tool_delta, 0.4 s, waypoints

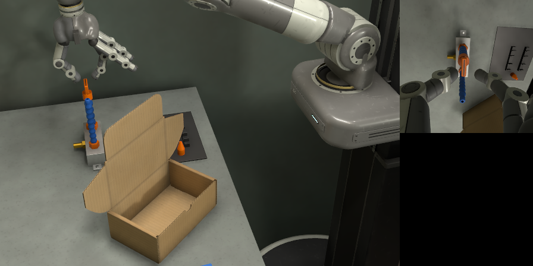R -315 822 1369, 5 100 1, 98 -5 21, 27, tips 0 -26 175, 30 122 159, 0 24 178, -30 125 157. Base. Camera 1040, -1 60 80, 100 2 0

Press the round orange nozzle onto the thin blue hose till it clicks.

R439613557504491521500t500499500i500502497m500500500r500500500 B500500500
